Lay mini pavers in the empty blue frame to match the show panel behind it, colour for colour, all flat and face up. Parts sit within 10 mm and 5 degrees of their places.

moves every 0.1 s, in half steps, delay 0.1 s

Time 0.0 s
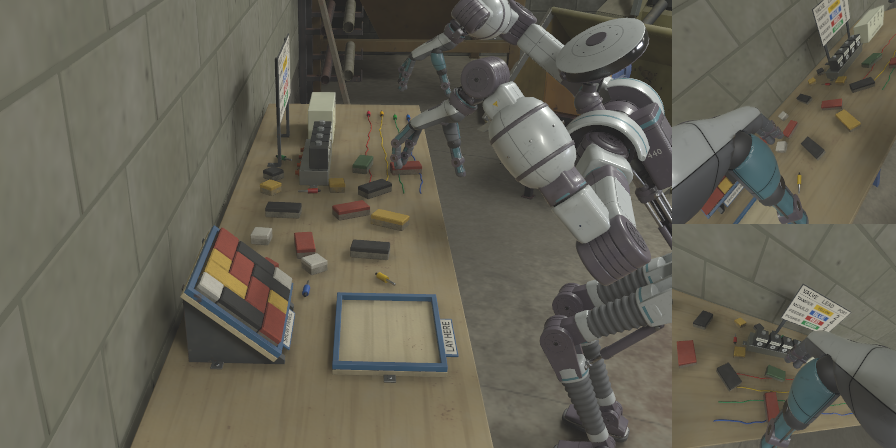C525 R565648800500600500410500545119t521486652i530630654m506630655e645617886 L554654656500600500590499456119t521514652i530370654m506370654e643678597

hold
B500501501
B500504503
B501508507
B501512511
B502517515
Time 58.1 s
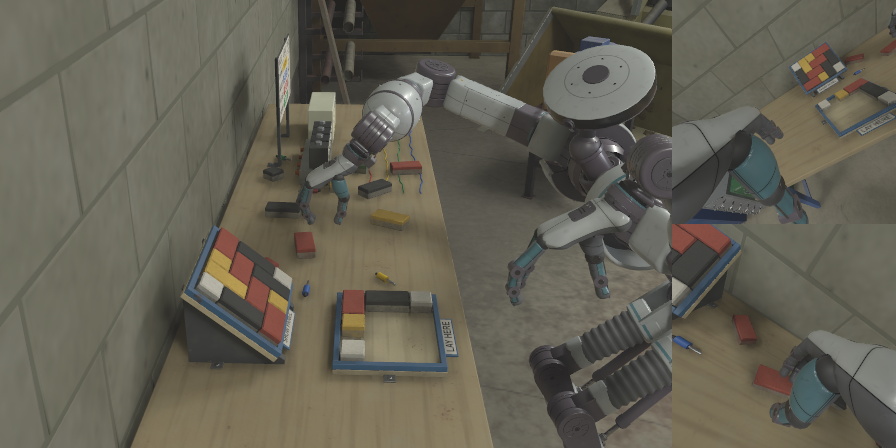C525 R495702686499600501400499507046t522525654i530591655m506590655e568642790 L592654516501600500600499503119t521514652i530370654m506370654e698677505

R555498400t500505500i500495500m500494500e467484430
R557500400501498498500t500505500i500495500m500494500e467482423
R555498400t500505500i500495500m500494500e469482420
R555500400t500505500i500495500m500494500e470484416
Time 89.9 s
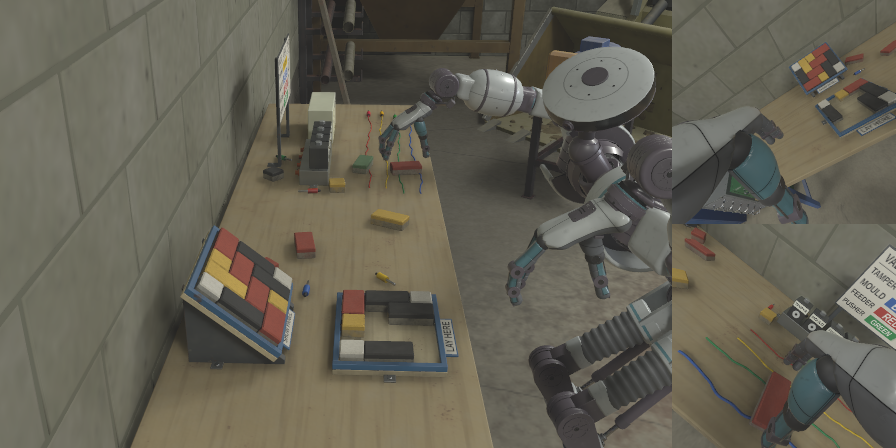C525 R556711827500600500401500487110t521493653i530623655m506623655e691680844 L592654516501600500600499503119t521514652i530370654m506370654e698677505

R502540501t500504500i500496500m500496500
R500528500t500505500i500496500m500496500
R500514500t500505500i500497500m500496500
Rt500501500i500497500m500495500
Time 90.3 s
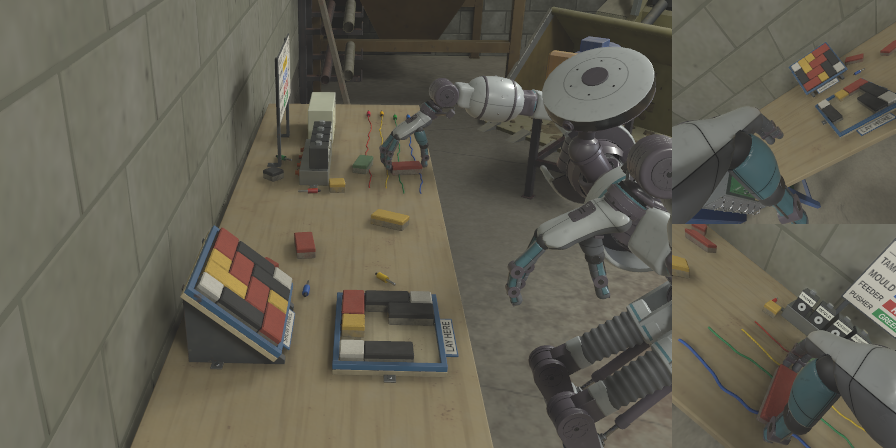C525 R557718827500600500401500487099t522499653i530617655m506618655e693679843 L592654516501600500600499503119t521514652i530370654m506370654e698677505

R500502500t500499500i500497500m500495500
Rt500501500i500501500m500501500
Rt500511501i500497501m500499500
Rt500520501i500492501m500497500
Rt501523501i500487501m500492500
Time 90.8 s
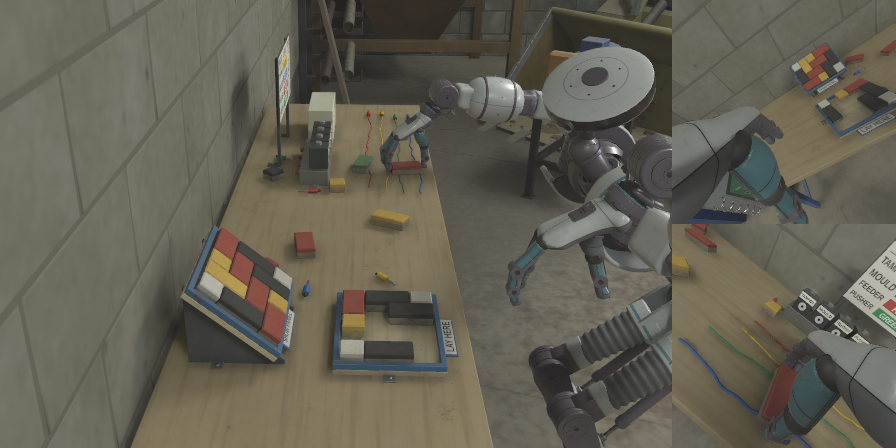C525 R557718827500600500401500487096t522500653i530616655m506617655e694679843 L592654516501600500600499503119t521514652i530370654m506370654e698677505

Ri500487501
Rt501521500i500486501
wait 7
R500494500e496508500 Le501500498
R500486500
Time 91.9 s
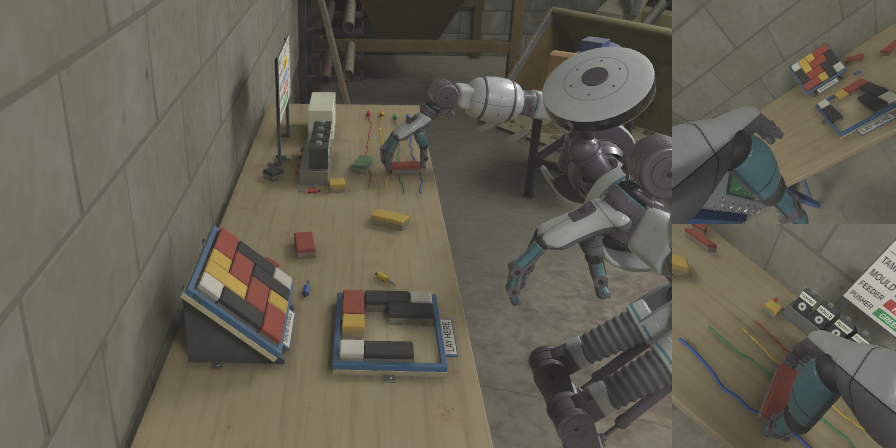C525 R557718827500600500401500487093t522503654i530616655m506616655e694679843 L592654516501600500600499503119t521514652i530370654m506370654e698677505

R498472499
R500464500
R501460498
R501462498
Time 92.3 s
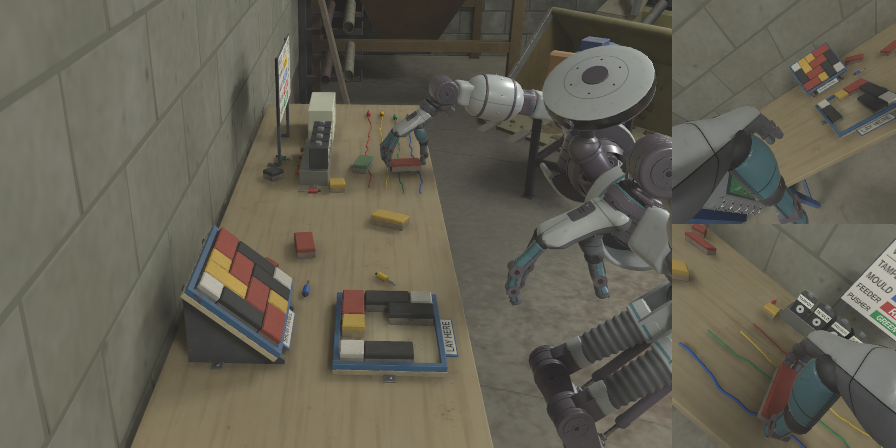C525 R557714827500600500401500487093t522503654i530616655m506616655e693680844 L592654516501600500600499503119t521514652i530370654m506370654e698677505

R500474500
hold
hold
hold
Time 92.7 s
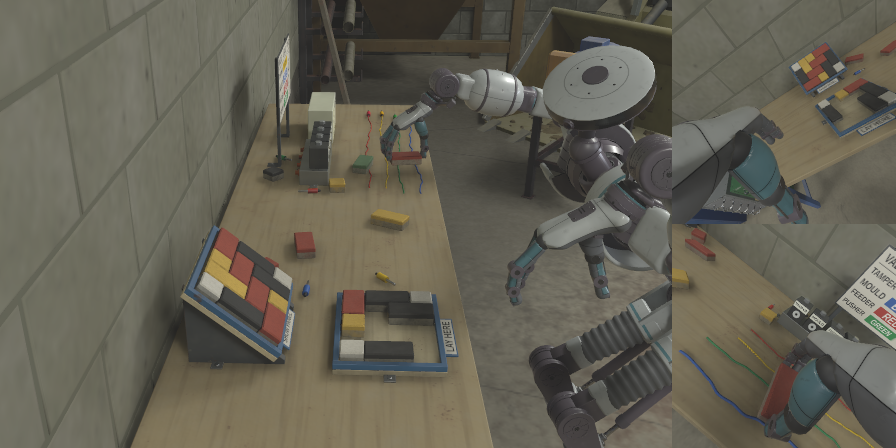C525 R556709827500600499401500487093t522503654i530616655m506616655e692679844 L592654516501600500600499503119t521514652i530370654m506370654e698677505

R501482498
R502468496
R501458483502496501500
R498460462502492501500e480502502
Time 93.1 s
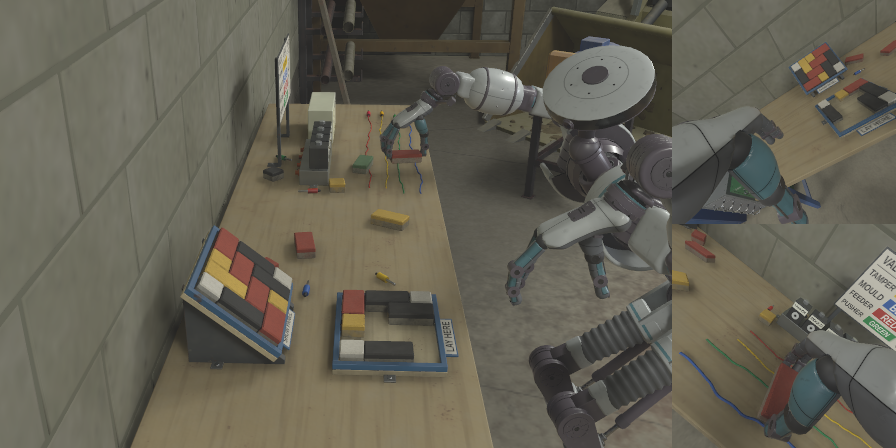C525 R557707827500600500401500487093t522503654i530616655m506616655e691679844 L592654516501600500600499503119t521514652i530370654m506370654e698677505

R497472429500488500500e474504504
R495486403500486500500
R498496386501482498500
R498496382500482500500
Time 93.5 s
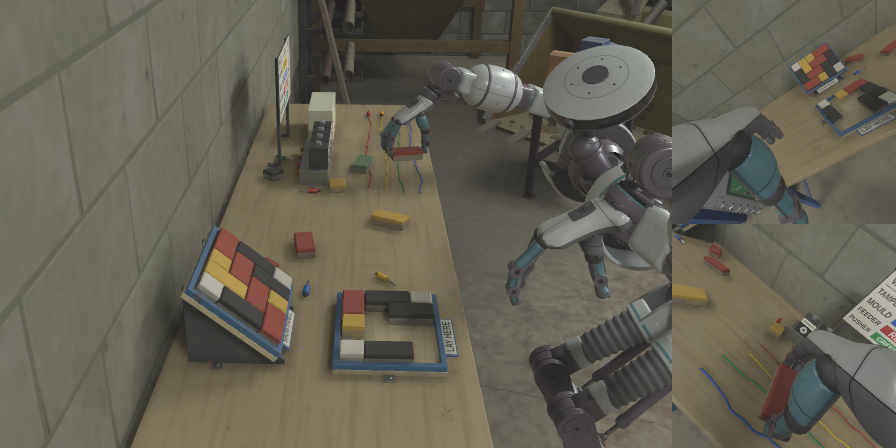C525 R556702815499600500402499479093t522503654i530616655m506616655e687679845 L592654516501600500600499503119t521514652i530370654m506370654e699677505

R496496381498482499500e459490504
R497496384498482499500e449492507
R497496384498480499500e443488506
R497496384498480499500e439484505
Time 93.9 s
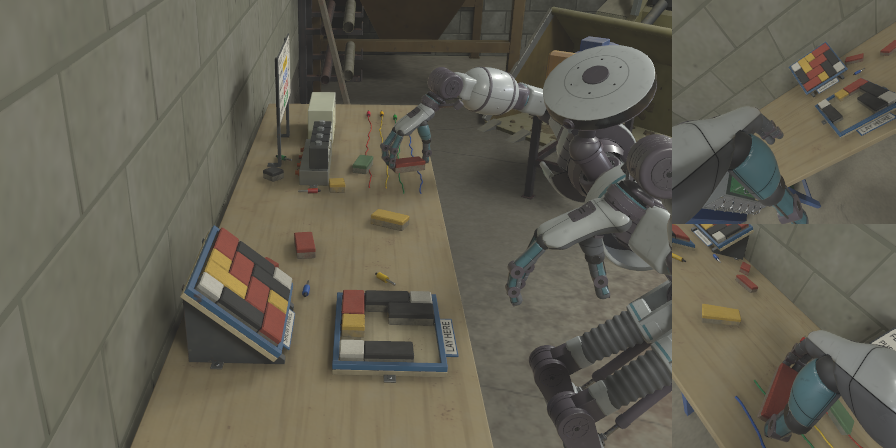C525 R555702790500600501406500467093t522503654i530616655m506616655e679676846 L592654516501600500600499503119t521514652i530370654m506370654e698677505

R495496383498482499500
R497496384500482500500
R498496382499482502500
R497496384497482501500
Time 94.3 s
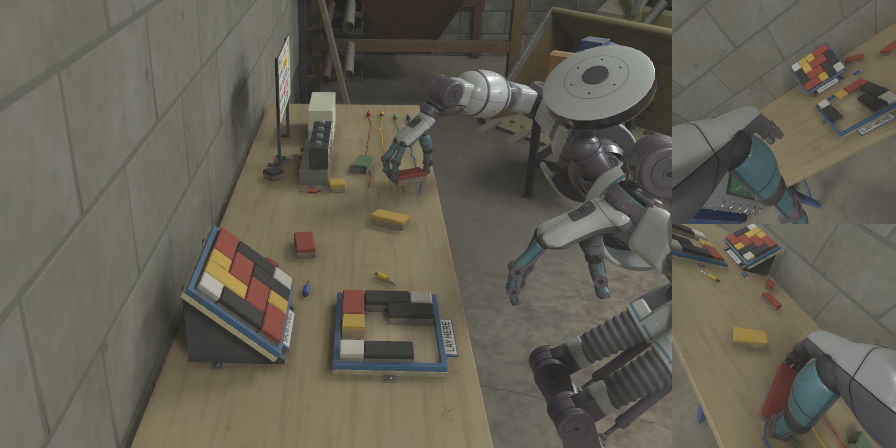C525 R555702766500600501411501454093t522503654i530616655m506616655e664672847 L592654516501600500600499503119t521514652i530370654m506370654e698677505

R495496383498482499500
R497496384498480499500e400474484
R497496384500480500500e398470479
R497496384499482502500e395466471 Le497504497
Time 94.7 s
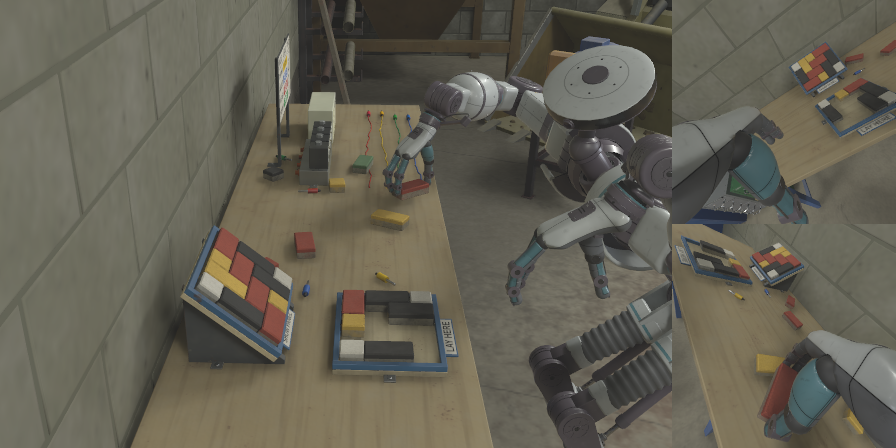C525 R554702742501600501418501443093t522503654i530616655m506616655e645668845 L592654516501600500600499503119t521514652i530370654m506370654e699677505

R498496382499482502500
R495496383498482499500
R495496383498480499500
R497496384497480501500e391472445
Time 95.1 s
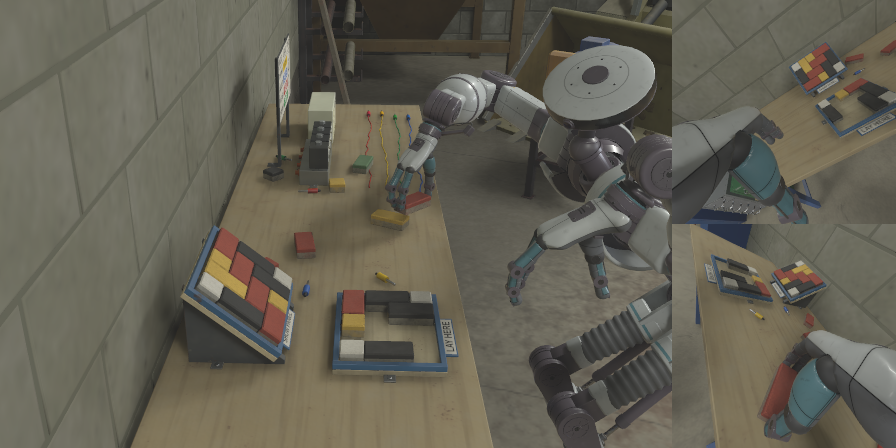C525 R553702718500600501426501433093t522503654i530616655m506616655e621661838 L592654516501600500600499503119t521514652i530370654m506370654e698678505

R499496384499482502500e393470440
R499496384499482502500e392472426
R498498382500482500500e393476420
R495496383498482499500e401478420
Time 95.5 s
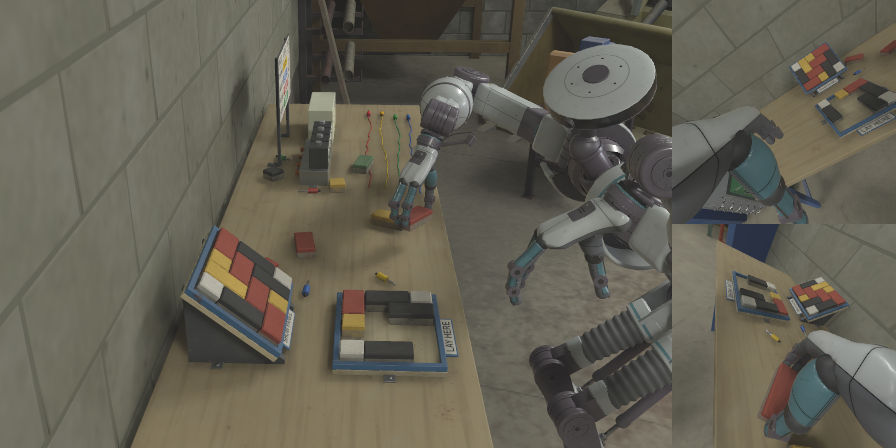C525 R552702694500600501436501423093t522503654i530616655m506616655e598656825 L592654516501600500600499503119t521514652i530370654m506370654e698677505

R497496384497482501500e406482408
R497496384497482501500e411488406
R499496384499482502500e417486402
R496494386499482502500e424488401
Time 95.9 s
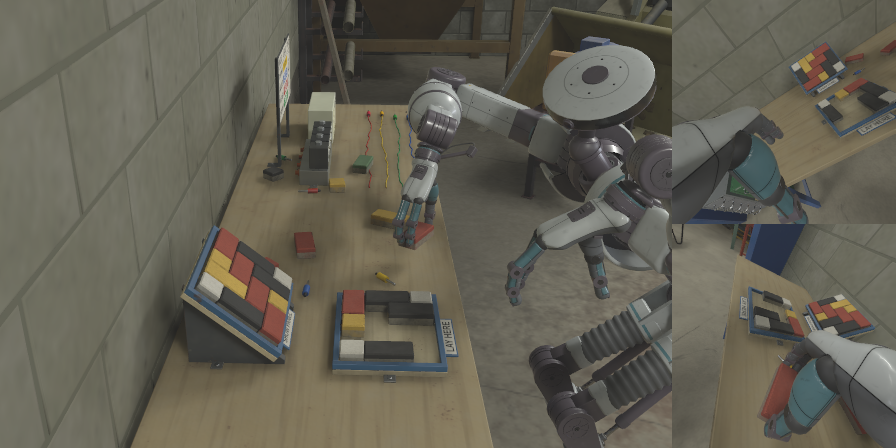C525 R551702670501600501446501416093t522503654i530616655m506616655e577652806 L592654516501600500600499503119t521514652i530370654m506370654e698678505

R497496384499482502500e430488397
R497494384497480501500e438494396
R497498384497480501500e445496394
R496498386497482501500e450498392
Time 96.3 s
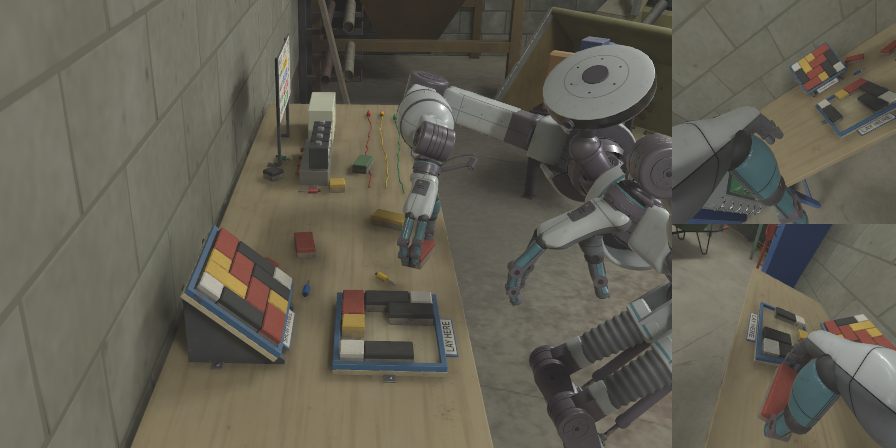C525 R551702646500600501458501409093t522503654i530616655m506616655e562649784 L592654516501600500600499503119t521514652i530370654m506370654e698677505

R496496386500482500500e455498390
R496496386500482500500e461500390
R495496383497482501500e468502391
R497496384497482501500e473506389
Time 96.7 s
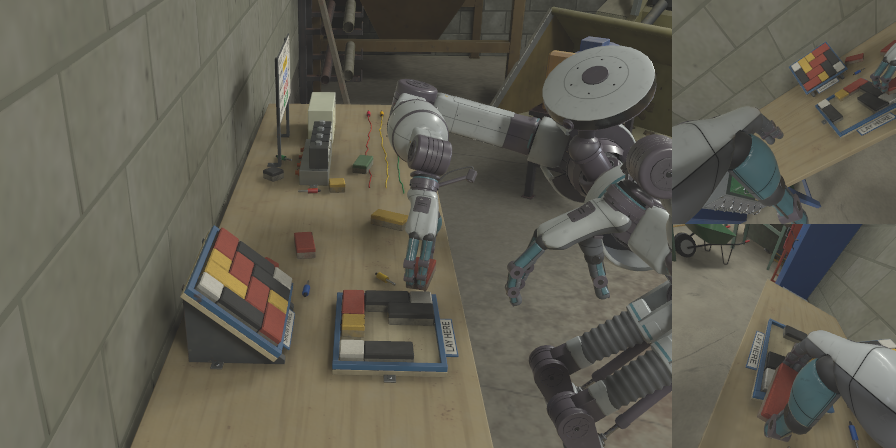C525 R550702622501600501471501404093t522503654i530616655m506616655e553649760 L592654516501600500600499503119t521514652i530370654m506370654e698678505

R496496386497482501500e478510387
R496496386499482502500e484512389
R495500387499482502500e489516387
R496500390497484501500e494520396
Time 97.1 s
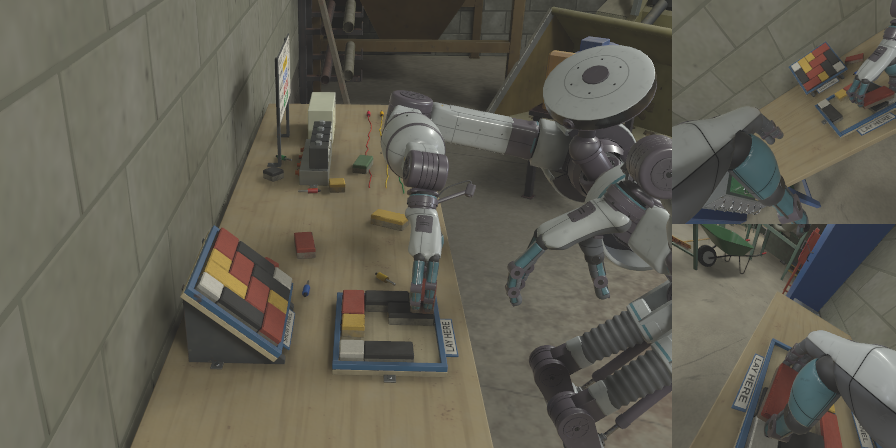C525 R549702598501600501484501401093t522503654i530616655m506616655e548651737 L592654516501600500600499503119t521514652i530370654m506370654e698678505

R496504405497486501500e499516404
R497506420497488501500e502516423
R498508443499490502500e503516441
R499508461499494502500e503514462
